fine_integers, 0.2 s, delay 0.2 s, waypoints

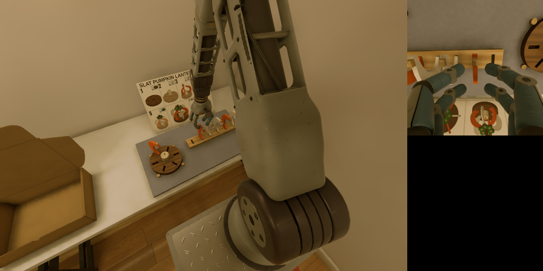R 683 -86 163, 0 1 -100, -3 100 1, 30, tips 19 -23 146, 18 23 146, -18 22 146, -18 -23 146. Base. Head -27 51. Camera 182 156 746, 56 -29 -78, -45 -89 0
68288,-8584,16261,-543,31391,92,2973,1874,-2283,14642,1842,2290,14617,-1842,2245,14623,-1842,-2277,14648,0,0,0,-4706,8896

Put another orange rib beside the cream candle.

68286,-8605,15232,-556,31389,78,2634,1874,-1983,14642,1842,2040,14617,-1842,1995,14623,-1842,-1977,14648,3,-39,11,-4700,8896
